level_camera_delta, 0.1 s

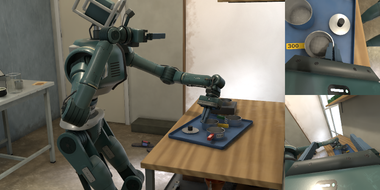R 32 146 1458, 74 7 67, 67 4 -74, 110. L 280 589 1672, -38 82 -43, -74 0 67, 3. Base. Camera 626, -1 26 97, 100 3 0

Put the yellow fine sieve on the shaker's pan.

R500500500 L500482500500500500497
